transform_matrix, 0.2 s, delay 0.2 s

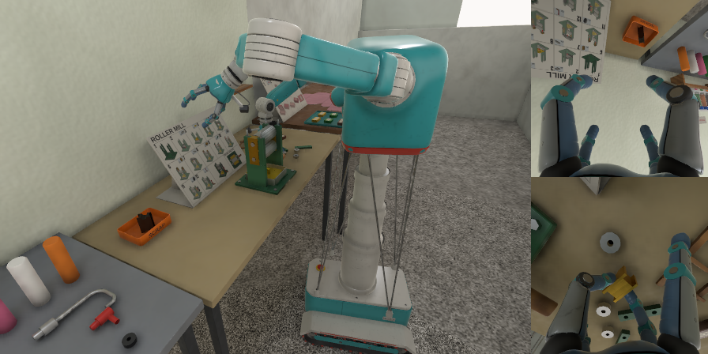R 468 -262 40, 1 1 -100, -25 -97 -1, 20, tips 0 -16 123, 86 0 117, 0 18 123, -86 0 117. L 546 237 381, 77 10 -63, -53 66 -54, 96, tips 0 55 123, 55 0 123, 0 -55 123, -55 0 123. Base. Camera 152 1015 619, 22 -84 -49, -97 -22 -6
right matrix: 0.967 -0.254 0.010 0.468 -0.255 -0.967 0.009 -0.262 0.008 -0.011 -1.000 0.040; gripper: 0.020; thumb: 0.000 -0.016 0.123; index: 0.086 0.000 0.117; middle: 0.000 0.018 0.123; ring: -0.086 0.000 0.117
left matrix: -0.361 -0.527 0.769 0.546 -0.749 0.656 0.098 0.237 -0.556 -0.541 -0.631 0.381; gripper: 0.096; thumb: 0.000 0.055 0.123; index: 0.055 0.000 0.123; middle: 0.000 -0.055 0.123; ring: -0.055 0.000 0.123
base: 0.000 0.000 0.000

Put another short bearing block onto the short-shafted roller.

right matrix: 0.967 -0.254 0.010 0.467 -0.254 -0.967 0.009 -0.262 0.008 -0.011 -1.000 0.062; gripper: 0.006; thumb: 0.000 -0.007 0.119; middle: 0.000 0.005 0.116
left matrix: -0.361 -0.527 0.770 0.546 -0.749 0.656 0.098 0.237 -0.556 -0.541 -0.631 0.381; gripper: 0.097; ring: -0.056 0.000 0.123
